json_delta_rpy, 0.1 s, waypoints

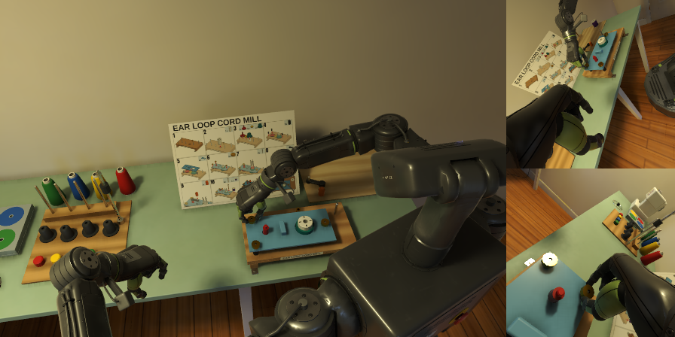R 472 103 858, 0 0 -100, 23 97 0, 9, tips 14 29 124, 16 62 125, 6 44 68, -10 40 60, -21 40 54. L 332 433 996, -1 -1 -100, -40 92 0, 25, tips 15 -19 125, 15 -74 125, 7 -44 74, -10 -41 66, -21 -39 60. Base. Camera -144 405 1770, 63 -32 -71, -48 -87 -3

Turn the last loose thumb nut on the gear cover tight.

{"right": {"position": {"x": -2.0, "y": -1.0, "z": 0.8}, "rotation": {"roll": 0.0, "pitch": 0.5, "yaw": -16.5}, "grip": 0.00, "thumb": {"thumb_x": 2.8, "thumb_y": 13.8, "thumb_z": -3.9}, "index": {"index_x": 2.3, "index_y": -16.3, "index_z": -6.0}, "middle": {"middle_x": 0.0, "middle_y": 0.0, "middle_z": -2.2}, "ring": {"ring_x": 0.5, "ring_y": 1.1, "ring_z": -2.1}, "little": {"little_x": 0.1, "little_y": 1.0, "little_z": -1.5}}, "left": {"position": {"x": 0.2, "y": -1.0, "z": 0.4}, "rotation": {"roll": -0.1, "pitch": 0.2, "yaw": 0.2}, "thumb": {"thumb_x": 0.3, "thumb_y": -0.4, "thumb_z": -0.3}, "index": {"index_x": 0.0, "index_y": -0.1, "index_z": 0.0}, "middle": {"middle_x": 0.0, "middle_y": 0.0, "middle_z": 0.1}, "ring": {"ring_x": -0.1, "ring_y": 0.1, "ring_z": -0.8}, "little": {"little_x": -0.5, "little_y": 0.1, "little_z": -0.4}}, "base": {"forward": 0.2, "left": 0.0, "turn_left": 0.0}}
